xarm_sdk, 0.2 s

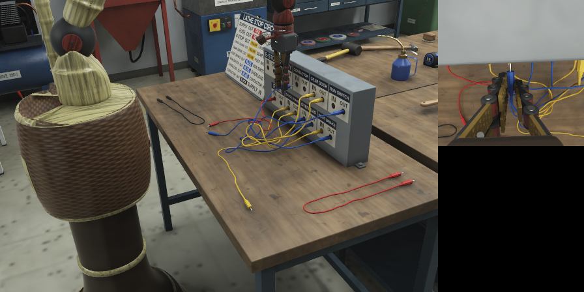R 677 -104 187, 0 0 -100, -2 -100 0, 10. Base. Camera -33 -1325 716, 31 82 -47, 92 -38 -7
arm.set_servo_cartesian([676.6, -103.9, 187.3, -179.9, -0.1, -0.9])
arm.set_gripper_position(67)
base.move(0.0, 0.0, 0.0)

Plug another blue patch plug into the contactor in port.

arm.set_servo_cartesian([680.6, -104.1, 187.7, -179.9, -0.2, -0.9])
arm.set_gripper_position(0)
